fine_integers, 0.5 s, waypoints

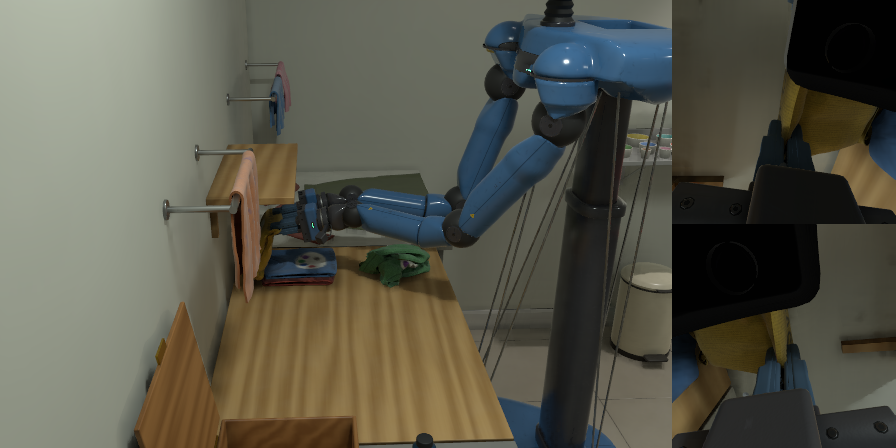R 721 -224 165, 98 5 -19, 19 0 98, 7. L 720 -109 167, 98 -6 -19, -19 0 -98, 7. Base. Camera 611 1652 901, -3 -92 -38, -100 4 -1
72079,-22431,16525,13263,13853,11516,746,72046,-10931,16693,-13305,13906,-11567,710,0,0,0

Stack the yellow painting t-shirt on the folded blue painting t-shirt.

61067,-22421,10137,15892,16393,9480,488,61050,-10888,10289,-15895,16343,-9435,420,4,-10,-2
